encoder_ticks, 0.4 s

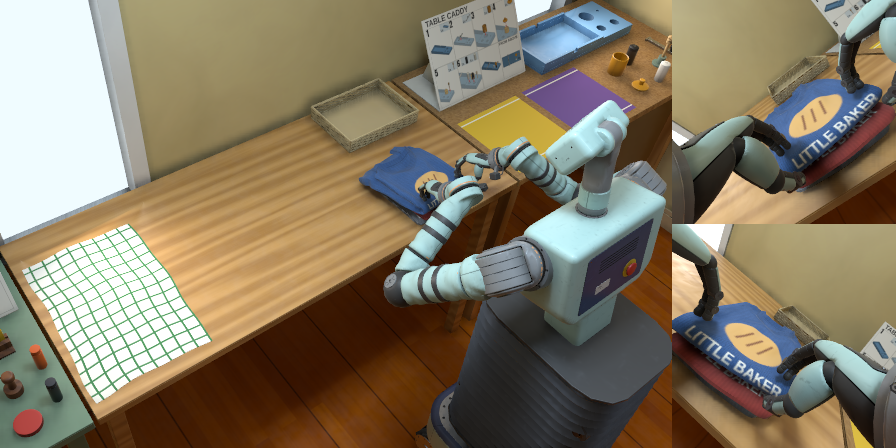R joints 39 24 -25 129 57 -120 89, 482 -82 89, 12 20 -97, 99 8 14, 33, tips 13 16 104, 18 63 105, 3 62 105. L joints 47 26 -39 130 59 -133 117, 464 54 88, 14 -18 -97, -99 -8 -13, 34, tips 13 -16 105, 18 -63 105, 3 -63 105. Torso joints 189. Base. Camera -445 1174 1491, 52 -44 -73, -60 -80 6
2494,2324,1759,3514,2693,685,3056,33,13,16,104,18,63,105,3,62,105,2583,2347,1605,3526,2724,539,3376,34,13,-16,105,18,-63,105,3,-63,105,189,0,0,2048

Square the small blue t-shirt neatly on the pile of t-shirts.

2462,2337,1734,3501,2628,765,3020,34,13,16,104,18,63,105,4,63,105,2560,2367,1570,3515,2650,619,3348,34,13,-16,105,18,-63,105,3,-63,105,189,0,0,2048
